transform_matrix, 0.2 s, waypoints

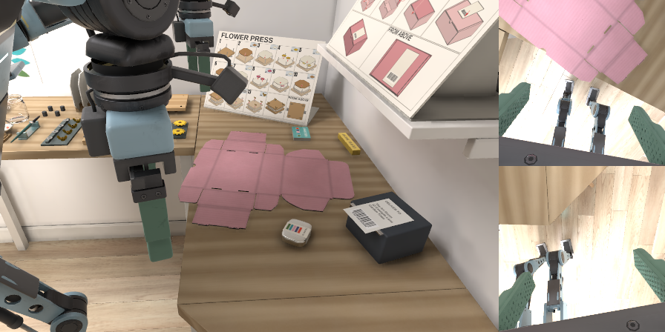R 351 -329 289, 0 0 -100, 0 -100 0, 110. L 489 97 291, 0 0 -100, 0 -100 0, 110. Base. Camera 352 -628 517, 28 80 -53, 95 -33 2
right matrix: 1.000 0.000 0.001 0.351 0.000 -1.000 0.000 -0.329 0.001 0.000 -1.000 0.289; gripper: 0.110
left matrix: 1.000 0.002 0.000 0.489 0.002 -1.000 -0.001 0.097 0.000 0.001 -1.000 0.291; gripper: 0.110
base: 0.000 0.000 0.000

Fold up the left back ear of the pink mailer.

right matrix: 1.000 0.000 0.000 0.352 0.000 -1.000 0.000 -0.330 0.000 0.000 -1.000 0.289
left matrix: 1.000 0.002 0.000 0.490 0.002 -1.000 -0.001 0.096 0.000 0.001 -1.000 0.291
base: 0.007 0.020 -0.029
